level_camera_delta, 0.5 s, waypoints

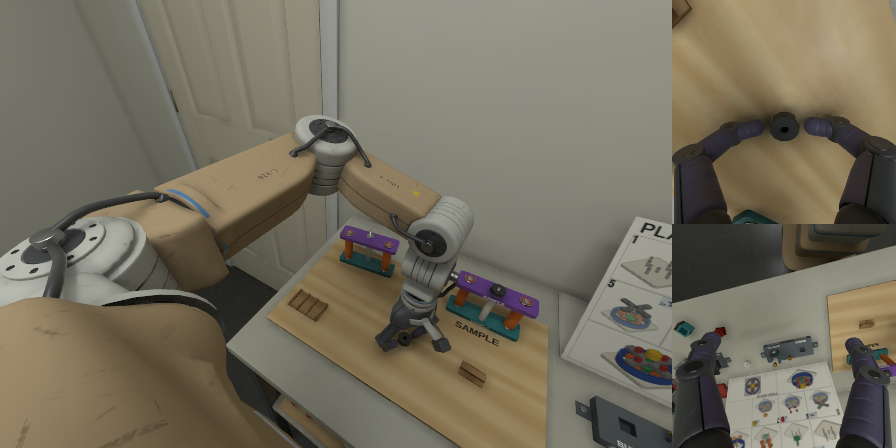R 387 241 -50, 0 100 0, -67 0 75, 126, tips 0 -74 146, 0 74 147. L 141 540 280, 0 100 0, -92 0 -38, 37, tips 0 27 130, 0 -26 130. Base. Head 48 39. Camera 549, 0 63 78, 100 0 0

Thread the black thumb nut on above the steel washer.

R500500500 L500500500500500500484t500493500i500509500 B500500500
